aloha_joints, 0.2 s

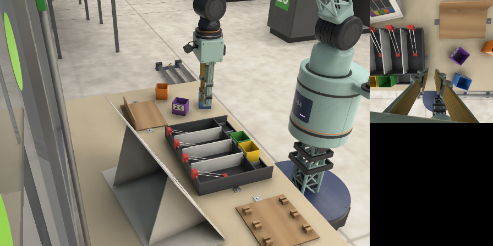R joints -7 29 120 2 31 14, 659 80 116, 0 2 -100, -15 -99 -2, 24. Torso joints 122. Camera 1158 1164 754, -30 -79 -53, -94 35 1
[-0.117, 0.508, 2.098, 0.034, 0.536, 0.242, 0.14, 0.122]

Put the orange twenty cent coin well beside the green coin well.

[-0.038, 0.517, 2.082, -0.001, 0.537, 0.236, 0.14, 0.122]
